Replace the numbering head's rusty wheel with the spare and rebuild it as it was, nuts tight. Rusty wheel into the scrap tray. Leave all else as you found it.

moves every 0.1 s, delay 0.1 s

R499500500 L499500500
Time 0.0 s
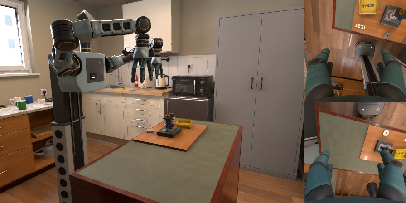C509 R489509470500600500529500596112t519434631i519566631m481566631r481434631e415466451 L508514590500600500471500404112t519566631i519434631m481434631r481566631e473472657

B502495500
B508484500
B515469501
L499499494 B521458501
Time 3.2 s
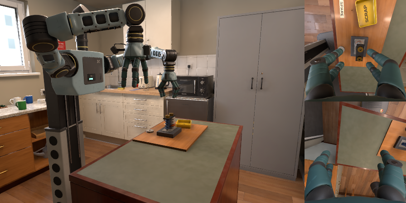C509 R484510427500600500528499596112t519434631i519566631m481566631r481434631e410470417 L524538532499600500593501462053t519534631i519465631m481465631r481535631e490474602

R494499493 L505512485500477499500t500488498i500515497m500515497r500485497
Lt500498499i500502499m500502499r500498499
L500501499499496499500t500501500
Li500495501m500495501r500505501
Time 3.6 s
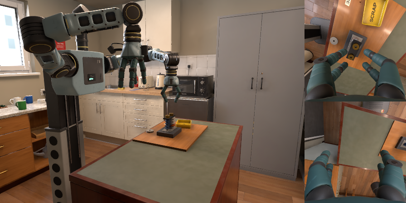C509 R482510425500600500528500596112t519434631i519566631m481566631r481434631e408471416 L526543526499600501599501488038t519527630i519473630m481473630r481527630e491476593

hold
hold
hold
hold
hold
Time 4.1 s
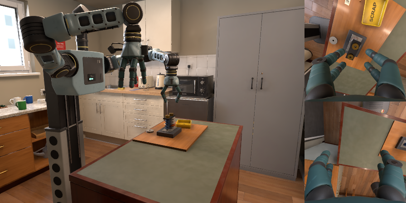C509 R482510425500600500528500596112t519434631i519566631m481566631r481434631e408471416 L526543526500600500599500489046t519531631i519469631m481469631r481531631e491476594

hold
R499499503 L498499502
R498498503 L498499503
hold
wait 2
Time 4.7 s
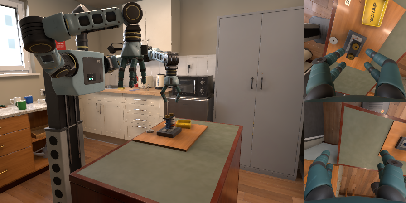C509 R482509425500600500528500596112t519434631i519566631m481566631r481434631e408471416 L526543527500600500599500489046t519531631i519469631m481469631r481531631e491476594

hold
L498503502500514500500t500495500i500505500m500505500r500495500
L498506503500530500500
L497509504500546500500t500495500i500505500m500505500r500495500
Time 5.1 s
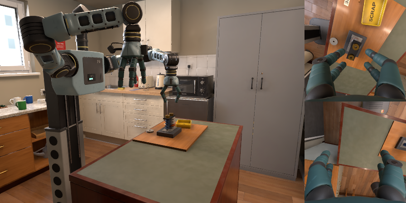C509 R482509425500600500528500596112t519434631i519566631m481566631r481434631e408471416 L526543527500600500598500482043t519529631i519471631m481471631r481529631e491476594

L497511505500556500500t500496499i500507499m500507499r500493499
L497513506500561500500t500482495i500527491m500527491r500473491
L497513506500562500500t500492498i500513497m500513497r500487497
L496513506499563500500t500502501i500497501m500497501r500503501e501507505
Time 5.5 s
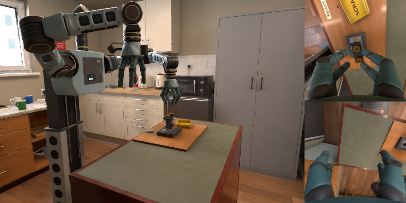C509 R482509425500600500528500596112t519434631i519566631m481566631r481434631e408471416 L525548528500600501561501421010t519515628i519489627m481489627r481511627e492480596

L496513505499563500500i500487504m500487504r500513504e501507504
L497513506500563500500
L497513506500563500500
L497512506500563500500
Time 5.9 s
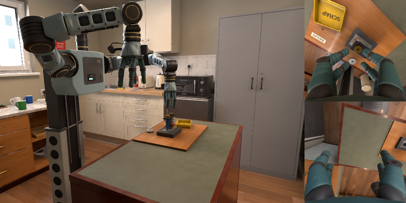C509 R482509425500600500528500596112t519434631i519566631m481566631r481434631e408471416 L524552529500600500501500400030t519524631i519478631m481478631r481522631e492482598

L497512506499562500500
L497511505499556500500
L497510504500547500500
L497506503500531500500
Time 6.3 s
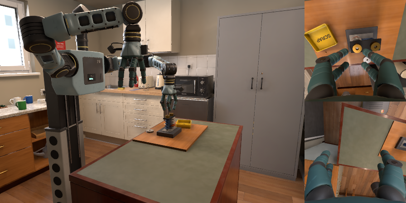C509 R482509425500600500528500596112t519434631i519566631m481566631r481434631e408471416 L524556531500600500436500423032t519524631i519476631m481476631r481524631e492486600

L498503502500517500500
hold
hold
hold
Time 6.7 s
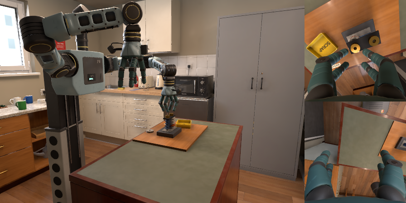C509 R482509425500600500528500596112t519434631i519566631m481566631r481434631e408471416 L523557531500600500421500439032t519524631i519476631m481476631r481524631e492487600

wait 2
L500506501
L500513500
L500516500
L499514501
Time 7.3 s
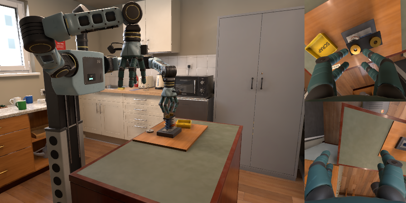C509 R482509425500600500528500596112t519434631i519566631m481566631r481434631e408471416 L523560531500600500421500438032t519524631i519476631m481476631r481524631e493488600

L499509501
hold
hold
hold
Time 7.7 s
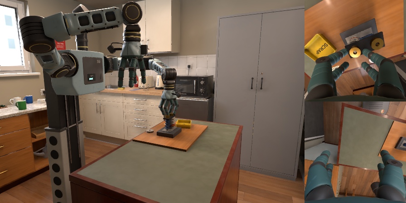C509 R482509425500600500528500596112t519434631i519566631m481566631r481434631e408471416 L523563531500600500421500438031t519523631i519476631m481476631r481524631e493489599

hold
L500500502
L500498502
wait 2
L499499501
hold
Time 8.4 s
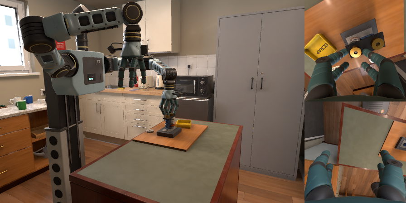C509 R482509425500600500528500596112t519434631i519566631m481566631r481434631e408471416 L524562531500600500421500438032t519524631i519476631m481476631r481524631e493489599

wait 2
Lt500494500i500506500m500506500r500494500
Lt500488500i500512500m500512500r500488500
Lt500488500i500512500m500512500r500488500
Lt500495499i500508498m500508498r500492498
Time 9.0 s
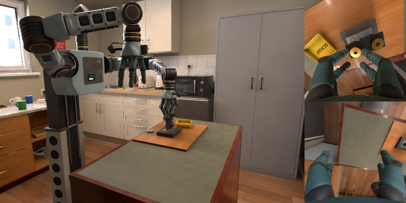C509 R482509425500600500528500596112t519434631i519566631m481566631r481434631e408471416 L524562531500600500421500438020t519518632i519482631m481483631r481517631e493489599

L499500501500499500500t500481490i500530483m500527484r500473484
Lt500467477i500547461m500541464r500459464
L499500501500498500500t500462471i500551449m500542456r500458456
L498499501500496500500i500550451m500538461r500462461
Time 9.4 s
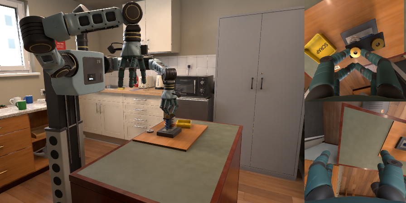C509 R482509425500600500528500596112t519434631i519566631m481566631r481434631e408471416 L524563531500600500422500437016t518516630i519484631m481496626r481504626e493489599

L498499500500491500500t500461472i500551449m500539460r500461460
L497499500499485500500
L497499499499480500500e500496497
L496499499499476500500
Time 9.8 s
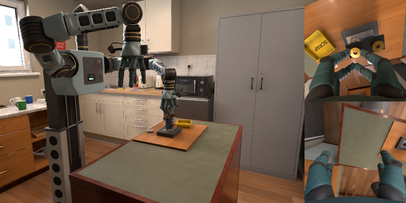C509 R482509425500600500528500596112t519434631i519566631m481566631r481434631e407471416 L523563531500600500429500429016t518516630i519484631m481496626r481504626e493489599

L496499498500472500500
L496499497500468500500
L496499496500464500500
L497499496499464500500
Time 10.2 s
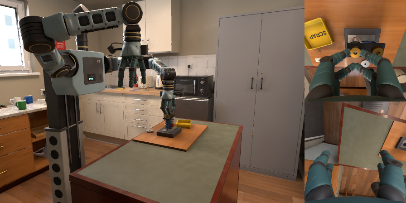C509 R482509425500600500528500596112t519434631i519566631m481566631r481434631e407471416 L522563529500600501455501410015t517516630i519484631m481496626r481504626e493488598

L497499497499473500500
hold
hold
hold
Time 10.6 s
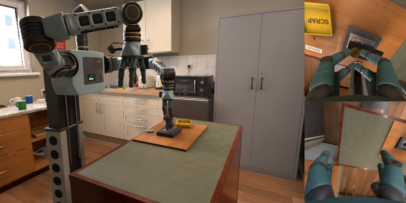C509 R482509425500600500528500596112t519434631i519566631m481566631r481434631e407471416 L522563528500600500483501401015t518516630i519484631m481496626r481504626e493488597

hold
L499498501t500478489i500534480m500524483r500476483
L499497501t499500500i500501500m500501500r500501500
L499491501t500502500i500498500m500498500r500502500
L499483501499501500500t500504500i500496500m500496500r500504500
L501467500500507500500t501506500i500494499m500489501r500509501
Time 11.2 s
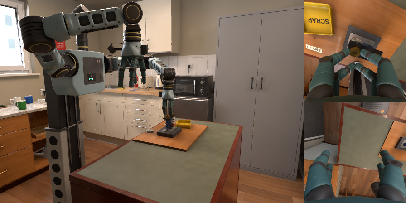C509 R482509425500600500528500596112t519434631i519566631m481566631r481434631e407471416 L522561528500600500483500401021t518518630i519481632m481493627r481507627e493487597

L504457498500517500500t501506501i500494500m500487503r500512503
L510459495500533500500t501503501i500496500m500487504r500513504
L514470492500547500500t500501501m500491503r500510503
L516483491500552500500m500494502
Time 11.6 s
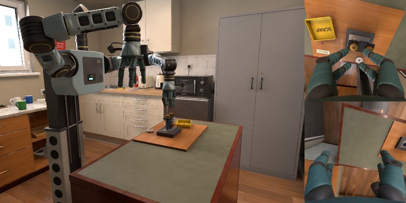C509 R482509425500600500528500596112t519434631i519566631m481566631r481434631e408471416 L525547526500600500453500412031t519524631i519476631m481480630r481520630e492483596

L514495491500549500500r500504501
L510513494500536500500
L505530497500522500500
L502541499500510500500m500499500
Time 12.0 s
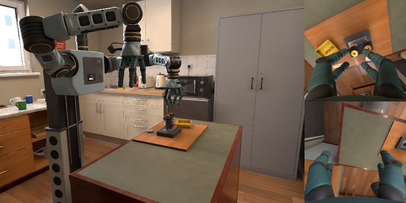C509 R482509425500600500528500596112t519434631i519566631m481566631r481434631e408471416 L529548524500600500419500441031t518524631i519476631m481477631r481523631e493484592

R499499502 L500541501
L499531501
L499519502e500506497
L499509502
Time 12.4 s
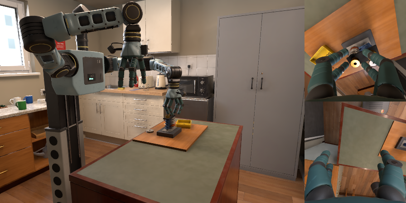C509 R482509425500600500528500596112t519434631i519566631m481566631r481434631e407471416 L529561523499600500416500445031t518524631i519476631m481476631r481524631e493491589

hold
hold
hold
L499499501t500494500i500506500m500506500r500494500
L499499501500499500500t500488500i500512500m500512500r500488500
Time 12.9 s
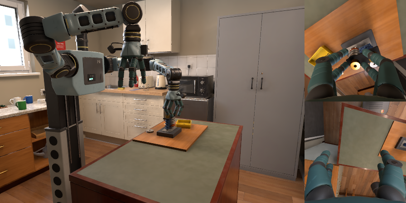C509 R482509425500600500528500596112t519434631i519566631m481566631r481434631e408471416 L529562523500600500416500445030t518523631i519477631m481477631r481523631e493491589

L499499501500498500500t500488500i500512500m500512500r500488500
L499499502500496500500t500496499i500506499m500505499r500495499
L500500503500488499500t500493496i500513494m500515493r500485493
L502500504500478499500t500486491i500523486m500528484r500472484
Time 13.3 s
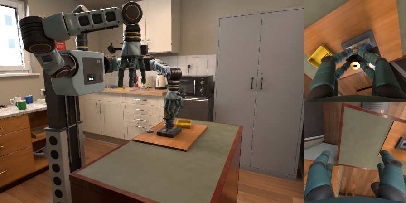C509 R482509425500600500528500596112t519434631i519566631m481566631r481434631e408471416 L529562523500600500418500443010t518513631i519487631m481482632r481518632e493491589

L503500506500461500500t500481489i500529481m500535478r500465478
L504499508499447500500t500486492i500521485
L503499510499437500500t500493497i500512493m500527486r500473486
L502499512500434500500t500500499i500503498m500518492r500482492
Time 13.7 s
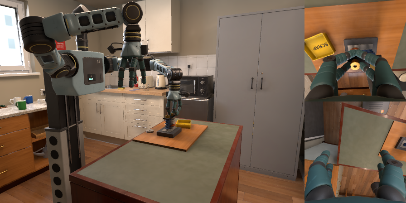C509 R482509425500600500528500596112t519434631i519566631m481566631r481434631e408471416 L531563525500600500452500412000t518507627i519497626m481484631r481516631e493491590

L500499512500433500500t500506502i500493502m500509497r500492497
L498499512500432500500t500510503i500488504m500503499r500497499
L496499511500432500500t500508503m500503499r500497499e500493506
L494499511500432500500t500496498i500505497m500517493r500484493
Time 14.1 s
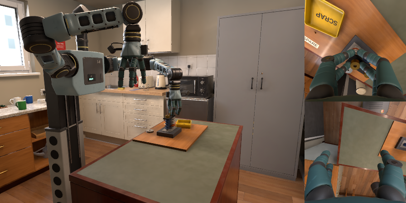C509 R482509425500600500528500596112t519434631i519566631m481566631r481434631e407471416 L531562529500600500538500408012t518515630i519488629m481482631r481518631e493489594

L492499509501432500500t500484493i500522488m500530485r500470485
L490499508500432500500t500479489i500529482m500535479r500465479
L489499506500432500500t500486493i500521487
L488499504500432500500t500493497i500510494m500527486r500473486
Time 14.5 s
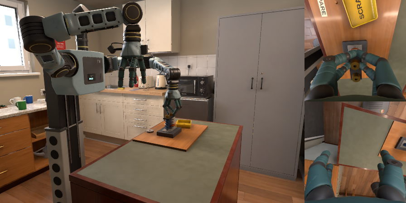C509 R482509425500600500528500596112t519434631i519566631m481566631r481434631e407471416 L529562531500600500588500453000t518507626i519497624m481484630r481516630e493487596

L488498502500432501500t501500500i500501499m500518492r500482492
L488498500500432501500t500506503i500492504m500509497r500491497e499493499
L489499497500432501500t500510503i500486505m500502499r500497499e499492496
L490499495500432500500t500508503i500488505m500503499
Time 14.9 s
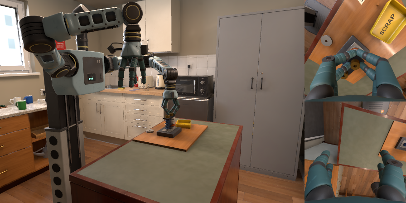C509 R482509425500600500528500596112t519434631i519566631m481566631r481434631e408471416 L524562532500600500592500540005t519512629i519492627m481483631r481518631e492484598

L491499494500432500500t500496499i500505498m500516494r500483494
L492499493500432500500t500484493i500523488m500530485r500470485
L494499491500432500500t500479489i500530482m500535479r500465479
L496499491500435500500t500485491i500521486
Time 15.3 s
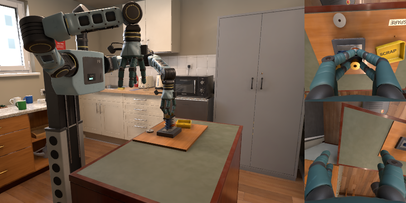C509 R482509425500600500528500596112t519434631i519566631m481566631r481434631e408471416 L522562529500600500536500593000t519507627i519497625m481484630r481517631e492482595

L498499494500454500500t500494497i500510494m500527486r500473486
L498499497499475500500t500501500i500501499m500518492r500482492
L499499500t500507503i500492503m500508497r500491497
Lt500510504i500486505m500502499r500497499
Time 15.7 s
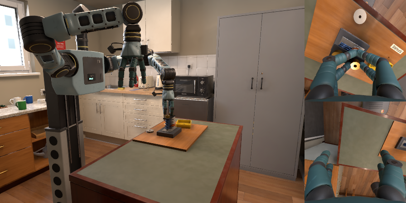C509 R482509425500600500528500596112t519434631i519566631m481566631r481434631e407471416 L522562527500600500495500600000t519510627i519496625m481483630r481517631e492481593

Lt500508503
Lt500496498i500504498m500516493r500483493
Lt500483492i500522488m500530485r500470485
Lt500479489i500530482m500535479r500465479
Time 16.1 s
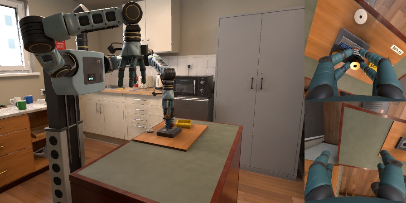C509 R482509425500600500528500596112t519434631i519566631m481566631r481434631e407471416 L522562527500600500495500600009t519514629i519489628m481483630r481517630e492481594

Lt500485492i500522486m500534480
L499499501500501500500t500491495i500514491m500531483r500469482
L499498501500502500500t500502501i500501500m500517493r500483493
L499497503500509500500t500514505i500483506m500500499r500500499
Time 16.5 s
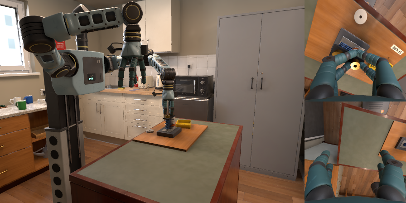C509 R482509425500600500528500596112t519434631i519566631m481566631r481434631e407471416 L522562527500600500496500600000t519508626i519497624m481483630r481517630e492482593

L499497504500520500500t500519505i500477507m500493501r500507501
L500498507500536500500t500515504i500479506m500493501r500507501
L501499509500552500500i500488503m500493501r500507501
L503500511500563500500t500501500m500497500r500503500e500504507
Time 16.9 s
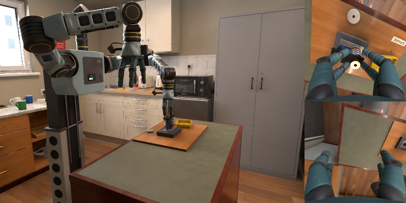C509 R482509425500600500528500596112t519434631i519566631m481566631r481434631e407471416 L522562528500600500523500597031t519525631i519478630m481478631r481522631e492482595

L505499511500569500500i500499500m500499500e500504506
L507499509500570500500r500499500e500505505
L509499507500571500500e500507504
L510500505500570500500t500499500i500501500e501508500
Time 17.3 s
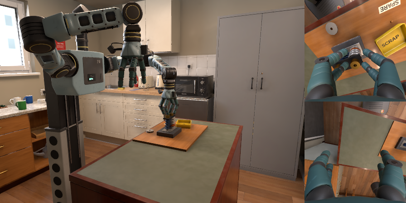C509 R482509425500600500528500596112t519434631i519566631m481566631r481434631e408471416 L524562531500600500585500552033t519525631i519475631m481476631r481524631e492483597

L510500503500570500500e501509498
L510500500499570499500e501506496
L510500498499571499500e501507494
L509499496500571499500
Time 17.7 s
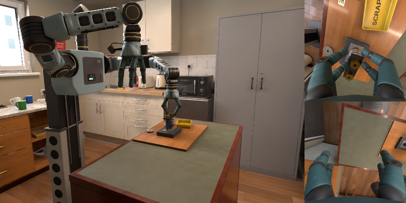C509 R482509425500600500528500596112t519434631i519566631m481566631r481434631e408471416 L528562532500600500596500473032t519524631i519476631m481476631r481523631e493486597

L507499494500571500500
L506499493500570500500
L504500491500570500500
L502500491500570499500
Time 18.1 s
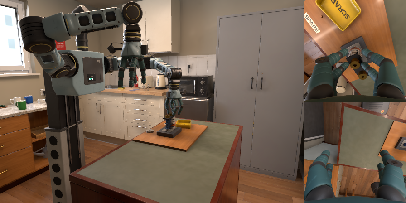C509 R482509425500600500528500596112t519434631i519566631m481566631r481434631e408471416 L531562529499600500545501411031t519524631i519476631m481476631r481523631e493488594

L500499490499571499500
L498500491499571500500
L495501491499571500500
L495502493500558500500
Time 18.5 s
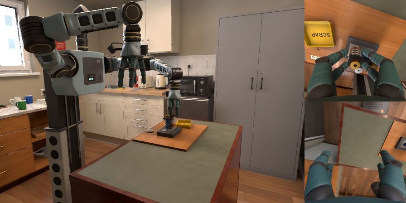C509 R482509425500600500528500596112t519434631i519566631m481566631r481434631e408471416 L531562526500600500465500406031t519524631i519476631m481476631r481523631e493490591

L496501496500536500500
L498500499
hold
hold
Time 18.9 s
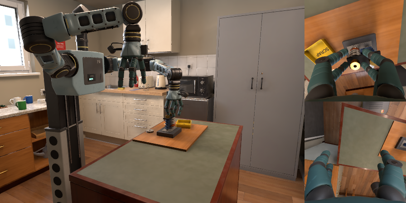C509 R482509425500600500528500596112t519434631i519566631m481566631r481434631e408471416 L530562524500600500430500429031t519524631i519476631m481476631r481523631e493492590

hold
Lt500489500i500511500m500511500r500488500
L499499501500499500500m500512500
L499499502500498500500t500489500i500512500m500512500r500489500
L500499502500495500500t500500499i500502499m500503499r500495498
